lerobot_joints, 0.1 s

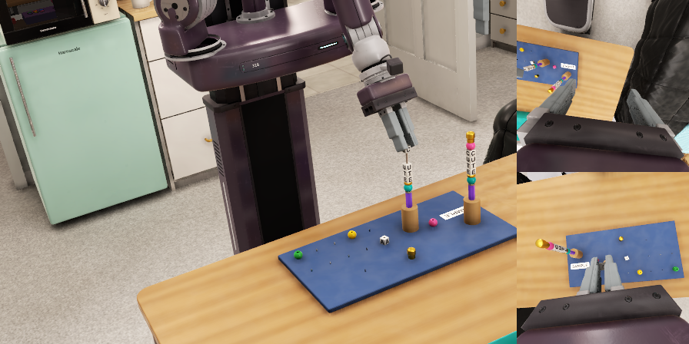R joints -48 35 30 101 -113 23 -25, 409 81 196, 52 3 -85, 6 -100 0, 13. L joints 32 8 21 110 0 41 -32, 343 364 350, 0 0 -100, 0 100 0, 94. Torso joints 785. Base. Camera 1473 -590 778, -85 30 -43, 39 91 -15
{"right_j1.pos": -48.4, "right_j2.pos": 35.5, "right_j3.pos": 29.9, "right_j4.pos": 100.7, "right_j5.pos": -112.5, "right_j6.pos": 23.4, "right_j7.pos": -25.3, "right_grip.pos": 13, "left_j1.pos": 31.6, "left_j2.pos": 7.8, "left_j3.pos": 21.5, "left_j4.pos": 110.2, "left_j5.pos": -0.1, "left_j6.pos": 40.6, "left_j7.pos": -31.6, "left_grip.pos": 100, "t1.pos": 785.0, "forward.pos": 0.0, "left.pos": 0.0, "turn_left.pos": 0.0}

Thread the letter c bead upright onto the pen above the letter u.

{"right_j1.pos": -48.3, "right_j2.pos": 36.9, "right_j3.pos": 32.5, "right_j4.pos": 98.1, "right_j5.pos": -115.7, "right_j6.pos": 24.0, "right_j7.pos": -21.9, "right_grip.pos": 8, "left_j1.pos": 31.6, "left_j2.pos": 7.8, "left_j3.pos": 21.5, "left_j4.pos": 110.2, "left_j5.pos": -0.1, "left_j6.pos": 40.6, "left_j7.pos": -31.6, "left_grip.pos": 100, "t1.pos": 785.0, "forward.pos": -0.1, "left.pos": 0.0, "turn_left.pos": 0.0}
